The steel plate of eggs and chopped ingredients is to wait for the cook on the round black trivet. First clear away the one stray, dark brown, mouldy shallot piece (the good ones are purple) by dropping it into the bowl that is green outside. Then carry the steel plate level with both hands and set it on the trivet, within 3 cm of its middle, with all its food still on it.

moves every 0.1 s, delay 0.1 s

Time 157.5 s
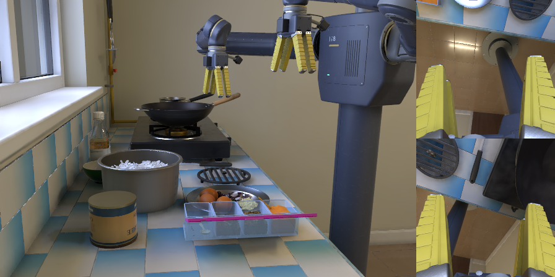C511 R509531619500600500462500592110e501480704 L560507535500600500461500592110e603465462

hold
Re500495500
Re501487501
Re502481501
Re502480501
Re502480501
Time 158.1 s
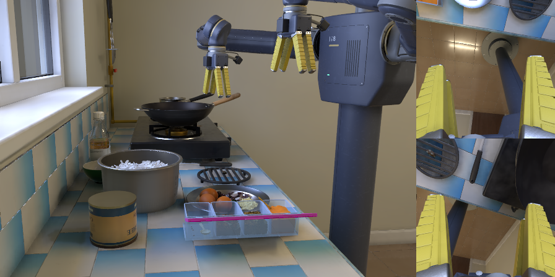C511 R509531619500600500462500592110e502474705 L560507535500600500461500592110e603465462

Re503479500
Re503479500
hold
hold
Re501497500
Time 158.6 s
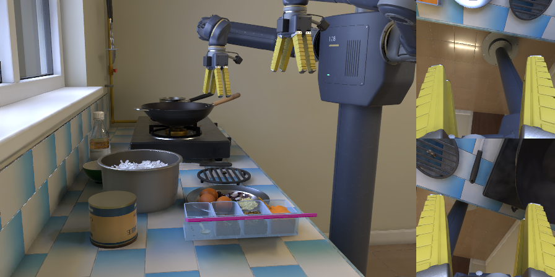C511 R509531619500600500462500592110e503466705 L560507535500600500461500592110e603465462

hold
hold
R500504496500506500460
R501509490500513500460
R502514484500520500460
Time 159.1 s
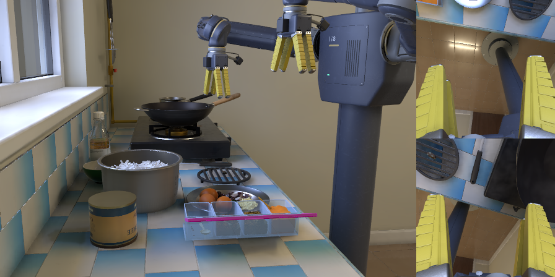C511 R509533617500600500470500595109e502467702 L560507535500600500461500592110e603465462

R502518479500525500500
R503523474500527500460
R503526471500527500460
R504527470499527500460
R503528471499527500469
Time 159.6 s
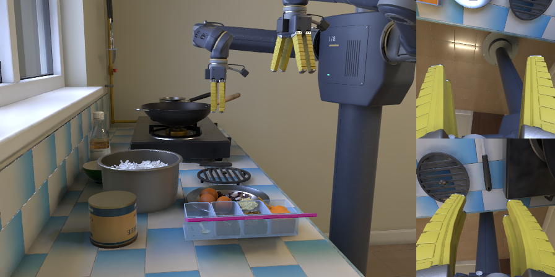C511 R511545603500600500519499598048e496476687 L560507535500600500461500592110e603465462

R503527471500526501500
R503527470500527501500
R504528470499527500500
R504528472499527500500
R503529472499527501500
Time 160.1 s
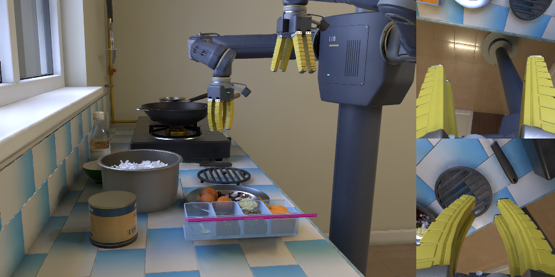C511 R513560587501600501564499577032e493490670 L560507535500600500461500592110e603465462

R503529472499527501500
R503531475499527500500
R502532478500527500500
R502532484500527500500
R501530490499526501500
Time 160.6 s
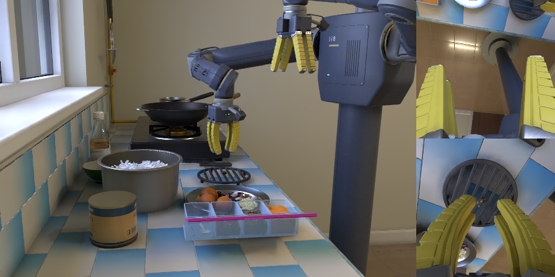C511 R514577575501600501593499536032e494506657 L560507535500600500461500592110e603465462

R500525497499522501500
R500520499500516501500
R500513500500509500500
R500508500
R500504501
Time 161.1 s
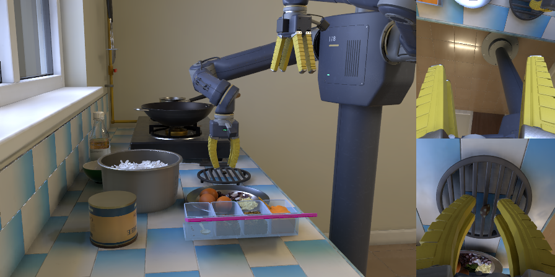C511 R514587574501600500599499511032e497515657 L560507535500600500461500592110e603465462

hold
R500500500
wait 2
R500502500
R501504499
R501505499
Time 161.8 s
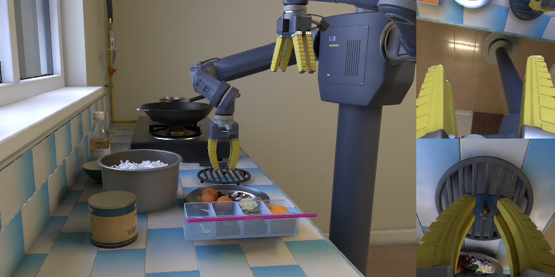C511 R515588574501600500599499512032e497515657 L560507535500600500461500592110e603465462

R501505499
R500505500
R500505500
R500504500
R500503500
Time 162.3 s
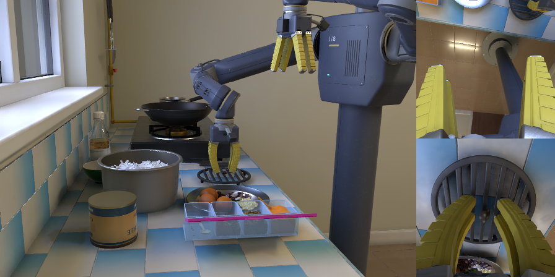C511 R515590573501600500599499512032e497517656 L560507535500600500461500592110e603465462

R500503500
R500503501
R500504501
R500500500
hold
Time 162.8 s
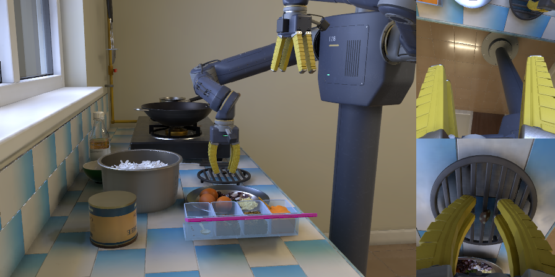C511 R515591573500600500599500512032e497517656 L560507535500600500461500592110e603465462

hold
hold
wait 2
R501501501500500500490
R500501501500500500483
R500502501
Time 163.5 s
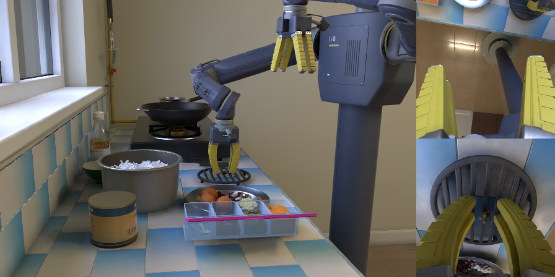C511 R515591573500600500599500512032e497517657 L560507535500600500461500592110e603465462

R500502500500500500500
hold
hold
hold
R500501500500500500492
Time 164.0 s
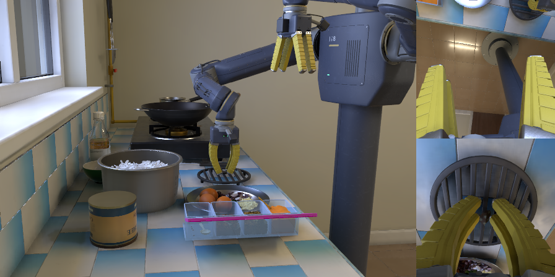C511 R515591573500600500599500512016e497517657 L560507535500600500461500592110e603465462

hold
hold
hold
R500500500500500500496
R500501500
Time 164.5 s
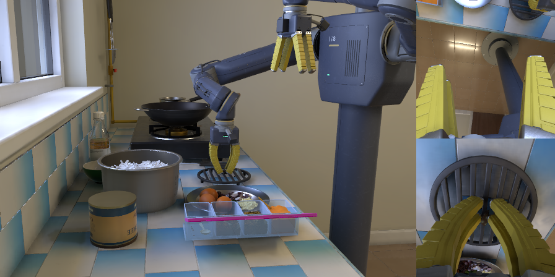C511 R515591573500600500599500512009e497517657 L560507535500600500461500592110e603465462

R500501500500500500504
R499502500500500500504
hold
hold
hold
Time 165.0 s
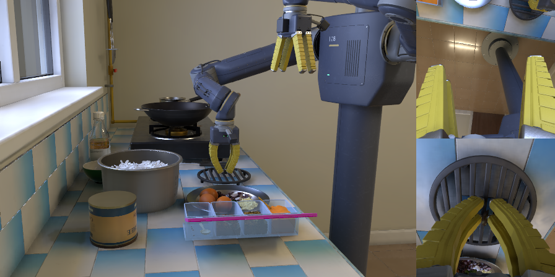C511 R515591573501600500599499512007e497517657 L560507535500600500461500592110e603465462

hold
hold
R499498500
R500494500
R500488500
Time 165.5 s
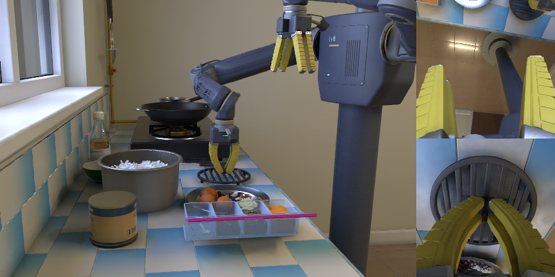C511 R515590573500600500599500512007e497517657 L560507535500600500461500592110e603465462

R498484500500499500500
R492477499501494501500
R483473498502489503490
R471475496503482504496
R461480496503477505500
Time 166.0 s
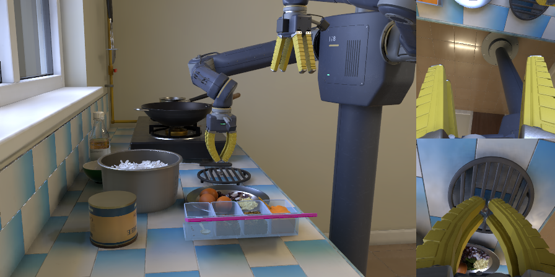C511 R508579573496600502596503528000e494505655 L560507535500600500461500592110e603465462

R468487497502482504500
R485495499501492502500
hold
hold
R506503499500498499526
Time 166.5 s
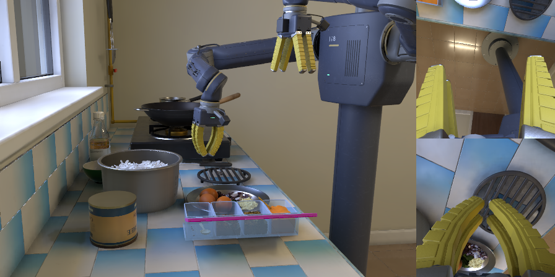C511 R499575572492600503590506543005e493500654 L560507535500600500461500592110e603465462

R512507498499496497500
R520513497499493496500
R524517497499492496500
R519518498499493496500
R510517499499495497500
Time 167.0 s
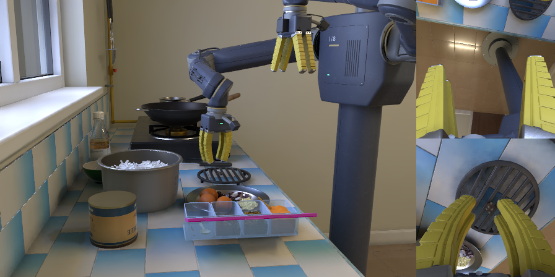C511 R509582571498600501585501553032e494505653 L560507535500600500461500592110e603465462

R503514499499497498500
R501510500
R501505500
R500501500
hold
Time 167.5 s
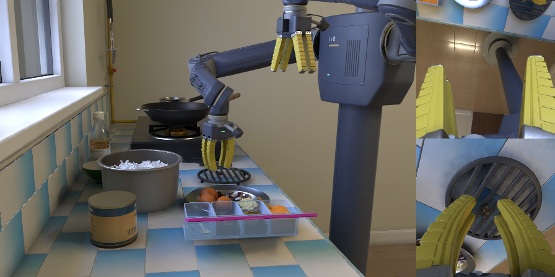C511 R510587570500600500583500556032e495508653 L560507535500600500461500592110e603465462

hold
R500501500500501500500
R501503500500502500500
R501505500500503500500
R501505499500504500500
R501505499
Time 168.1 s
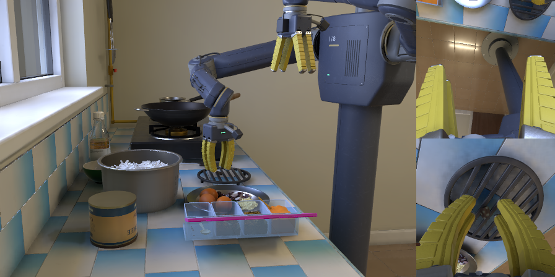C511 R510588570500600500585500552032e495510653 L560507535500600500461500592110e603465462

R501505500
R500505501
R499504500
R499503500
R500502500
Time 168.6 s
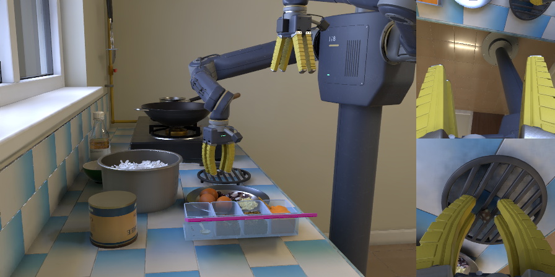C511 R510591570500600500586500551032e496511653 L560507535500600500461500592110e603465462

R500503500
R500504500
R500500500500500500497
hold
R500500500500500500496
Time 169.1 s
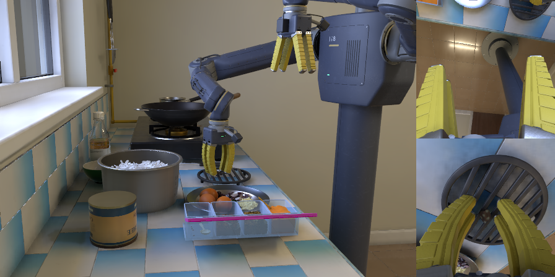C511 R510591570500600500586500551031e496511653 L560507535500600500461500592110e603465462

hold
hold
hold
R500501500500500500493
R500501500500500500486
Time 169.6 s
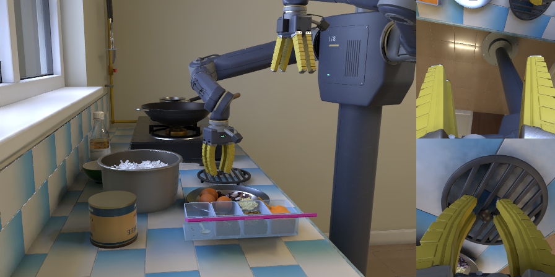C511 R510591570500600500586500551023e496511653 L560507535500600500461500592110e603465462

hold
R500501500
hold
R500500500500500500493
hold
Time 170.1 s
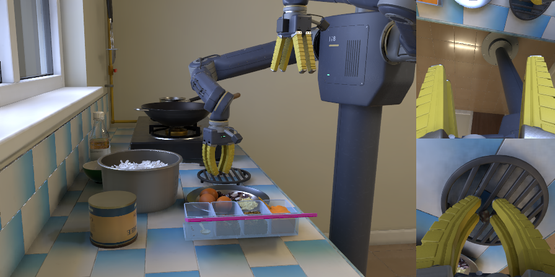C511 R510591570500600500586500551011e496511653 L560507535500600500461500592110e603465462

R500501500
hold
R500500500500500500496
hold
R500501500
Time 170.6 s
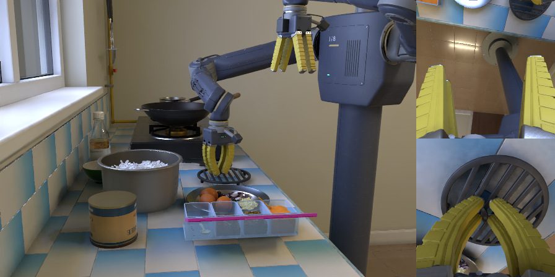C511 R510591570500600500586500551006e496511653 L560507535500600500461500592110e603465462

hold
hold
R500501500500500500497
hold
hold
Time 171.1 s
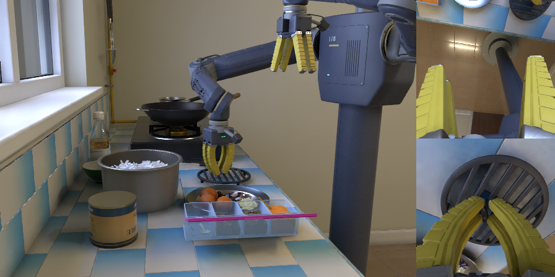C511 R510591570500600500586500551005e496511653 L560507535500600500461500592110e603465462

R500498501
R500494501
R500488500
R498481499
R489475499501495502500
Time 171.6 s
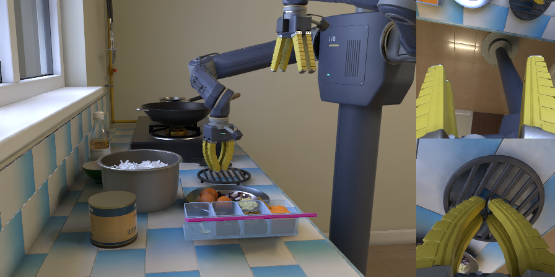C511 R510586570500600500586500551003e495508653 L560507535500600500461500592110e603465462

R477471498501488503500
R462474497502482505500
R451480498502478507500
R445488498503476507500
R444493498503475508500
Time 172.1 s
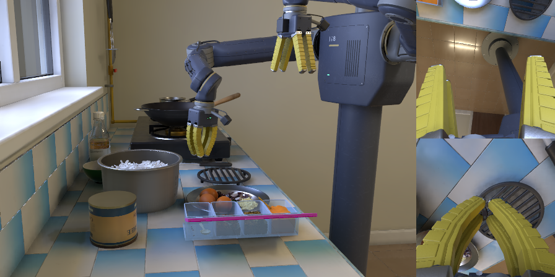C511 R489574569490599501564505577003e493494651 L560507535500600500461500592110e603465462

R443496496502475508500
R442497497502476508500
R442499497502475508500
R443499495502475509500
R443501495502475509500
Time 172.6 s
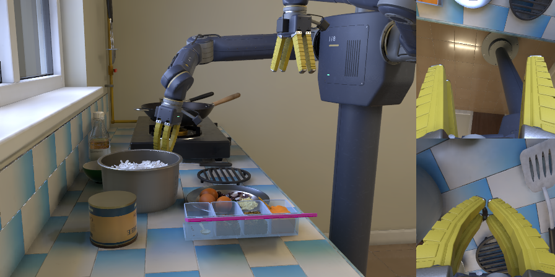C511 R458573566476597498522508597003e493489647 L560507535500600500461500592110e603465462

R443502494501475508500
R443503494501476508500
R444504493502476509500
R449505494502475509500
R456507495501476509500
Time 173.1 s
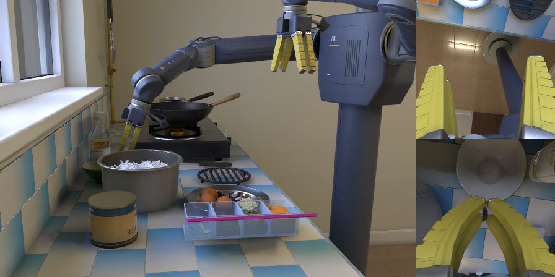C511 R429574563467593488475504597003e495494638 L560507535500600500461500592110e603465462

R465507496501480508500
R473508497501485506500
R481506497500492503500
R488505499
R495503499500500501500
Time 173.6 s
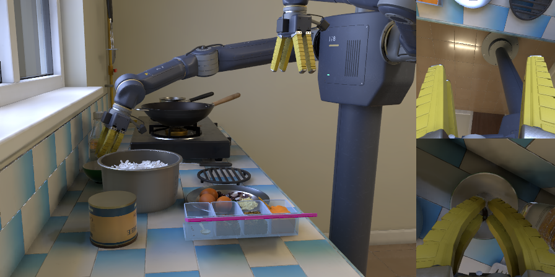C511 R415577561463591481454500589003e498501630 L560507535500600500461500592110e603465462

R499502500500500501500
hold
hold
R500501500500500500522
hold
R500500500
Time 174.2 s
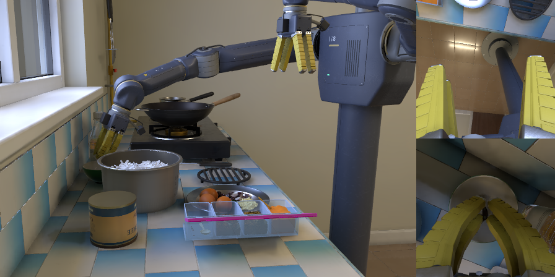C511 R415578561463591481454500589003e498502630 L560507535500600500461500592110e603465462

hold
hold
hold
hold
hold
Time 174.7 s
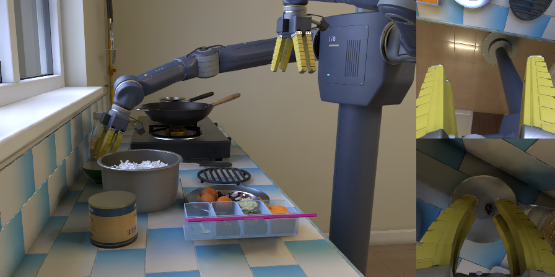C511 R415578561463591481454500589029e498502630 L560507535500600500461500592110e603465462

hold
R508496500499499498500 L498506496501497501460
R519492501499499496500 L496514491502494502460
R531488504499498493500 L495523485503490503460
R542486506499497491500e491484540 L492530481504488504500
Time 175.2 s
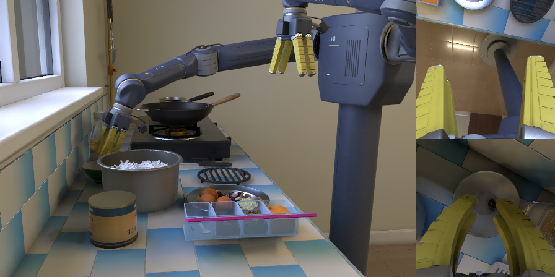C511 R420576562466592479453502588029e495497638 L559511532498600502456497590110e607470459

R552486511499497491500 L490538476504487504500
R559487513498497490500 L489542473504487504460
R564490510498497489500 L489544471504487505460
R565492501499497489500 L488544471504487505460e528539489
R564496489499497490500 L488544472504487505460e527538492
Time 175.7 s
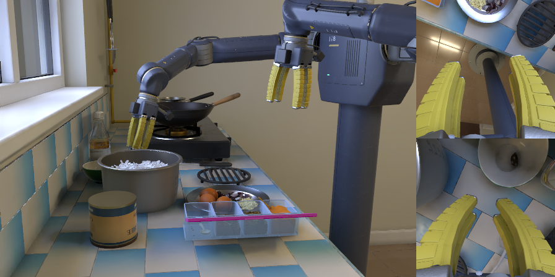C511 R450569567482595475450513585029e492490659 L554532519489599509436487576071e620490452

R561498479499497490500 L488544472504487505460e526536494
R559500471499497489500 L488545473503486505469
R557501466498497489500 L488545473503486505500
R555505463498497490500 L488546475504487505500
R551509461499496490500 L488546477504487505500
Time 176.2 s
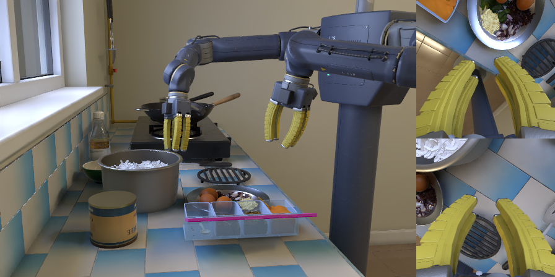C511 R481569554500596473449523583029e493492652 L547556504479597512421477557029e633508451

R541515461499496490500 L489544484504487505500
R528520465498497491500 L491539490504487505500
R517522472498498492500 L493532497503489504500
R510520478498499494500 L494525500502491504500
R505515485499499497500 L496517502
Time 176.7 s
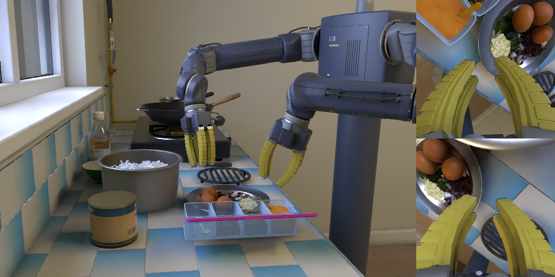C511 R498578536517594472449533579029e496502636 L543577498470595513413468537029e639521453

R503510490 L498512501
hold
hold
hold
L500500500
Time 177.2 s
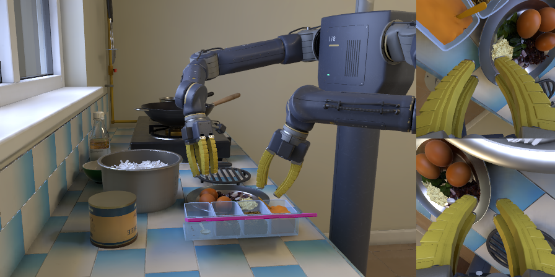C511 R499581533518594471449534579029e497504633 L542581498468594512413466534029e639523454

R500501499 L500501500
R501505498 L500505500
R502510497 L499510499
R502515497 L497515500
R502518496 L496518501e498513506
R502517496 L496517502
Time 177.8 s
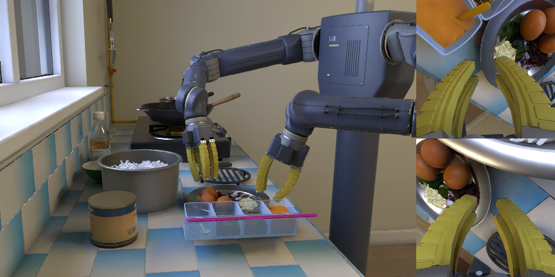C511 R500586532518594471449534579029e499508631 L541586498468594512412466534029e638527456

R503514496 L496514502
R502510496 L495510502
R502507496 L496507502
R502505497 L497504501
L498502501
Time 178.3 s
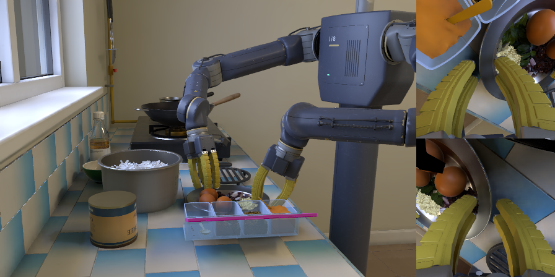C511 R501592529518594471449534579029e501511628 L539592499468594512413466534029e637530458

hold
R500500500
R500500500500500500471 L500500500500500500471
hold
hold
hold
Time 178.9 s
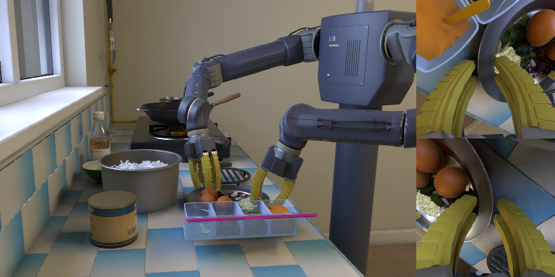C511 R502593529518594471449534579025e501512628 L539593499468594512413466534029e636530458

hold
hold
L500500500
R501501499
hold
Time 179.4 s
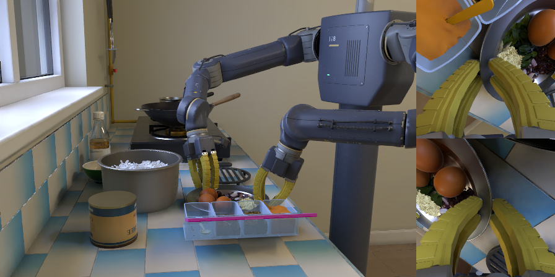C511 R501593530519594470449535579010e500512629 L539593499468594513413465534009e637530458

hold
hold
hold
hold
hold
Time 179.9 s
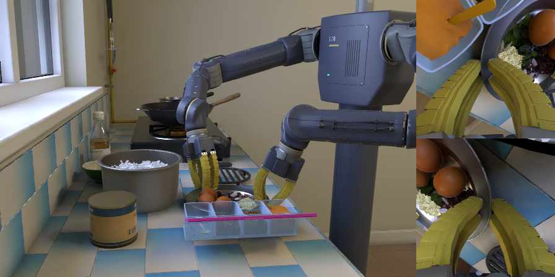C511 R501593530519593470449536579009e500512629 L539593499467594513413465534007e638530458

hold
hold
R502500498501500501500
R502499498499500503500 L498498501497500501500
R502497498497500504500 L498496501495500502500
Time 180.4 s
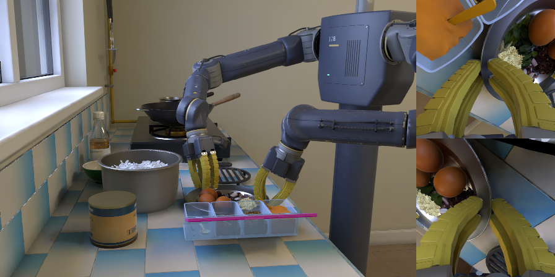C511 R501593530518593469449536578009e500512630 L539593499467594511413465534006e638530457

R503494499 L498492503496500502500
R502491500499499502500 L497489504
R502489502 L497487506498501500500
R503489505 L498487508
R503489508 L498488512
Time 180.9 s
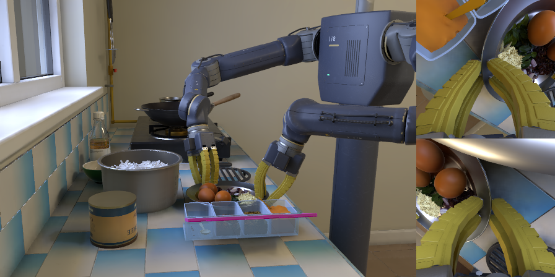C511 R501588531517592466449538577009e498510634 L539588500465593508413464535006e637528457

R503490511 L498489515
R502492514 L497490518
R502494517 L497493521
R503496521 L498496525
R503498524 L498498528
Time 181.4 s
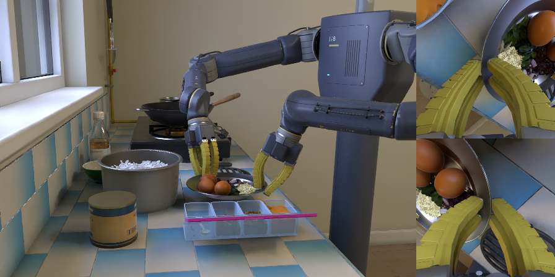C511 R501585541517592466450538578009e496507644 L539585510465593508413464535006e632529458

R503499527 L498498531
R502500529 L498498533500501499500
R503499531502499502500 L498499535
R503499532 L498499536501502500500
R502499533 L497498536e478510515
